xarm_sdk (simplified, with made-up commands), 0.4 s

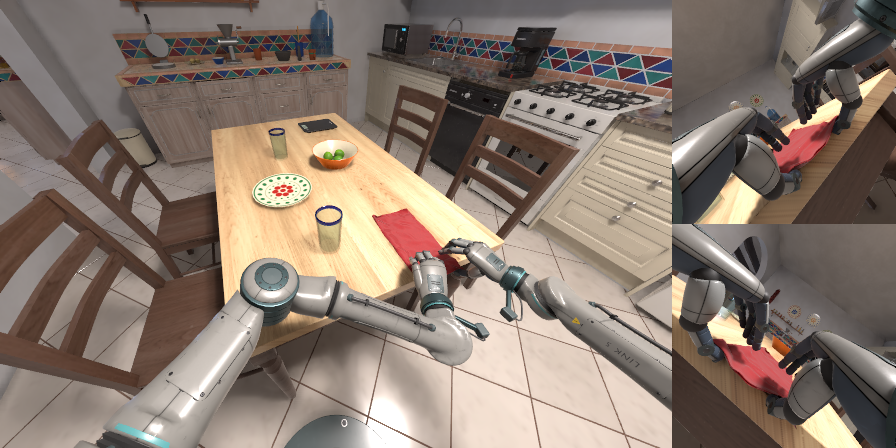R 514 -337 27, 55 40 -73, 60 43 68, 41, tips 15 19 122, 21 76 123, 4 75 123, -13 74 120, -28 75 107. L 483 -262 24, 67 -11 -74, -73 12 -67, 40, tips 15 -20 122, 21 -75 123, 4 -74 123, -13 -74 119, -28 -76 107. Camera 132 -3 540, 73 -3 -69, -4 -100 0
right.set_servo_cartesian([514.1, -337.3, 26.9, 137.1, -0.2, 125.8])
right.set_gripper_position(378)
right.move_thumb(15.3, 19.0, 121.9)
right.move_index(21.0, 75.6, 122.9)
right.move_middle(4.1, 75.1, 123.0)
right.move_ring(-12.8, 73.7, 119.6)
right.move_little(-27.7, 75.0, 107.4)
left.set_servo_cartesian([482.6, -262.4, 24.1, -137.6, -0.1, -99.2])
left.set_gripper_position(362)
left.move_thumb(15.4, -19.6, 122.0)
left.move_index(21.1, -74.9, 123.1)
left.move_middle(3.9, -73.7, 123.0)
left.move_ring(-12.6, -73.9, 119.5)
left.move_little(-27.9, -75.6, 107.4)

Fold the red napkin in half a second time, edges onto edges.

right.set_servo_cartesian([510.6, -339.5, 22.4, 139.2, -0.3, 125.7])
right.set_gripper_position(264)
right.move_thumb(15.4, 25.0, 121.9)
right.move_index(21.0, 68.3, 122.9)
right.move_middle(4.1, 67.1, 122.9)
right.move_ring(-12.7, 67.1, 119.6)
right.move_little(-27.8, 68.8, 107.4)
left.set_servo_cartesian([479.2, -261.7, 19.1, -139.9, -0.4, -99.2])
left.set_gripper_position(240)
left.move_thumb(15.4, -26.1, 122.0)
left.move_index(21.1, -66.7, 123.1)
left.move_middle(3.9, -66.6, 123.0)
left.move_ring(-12.6, -67.2, 119.5)
left.move_little(-27.9, -69.0, 107.3)
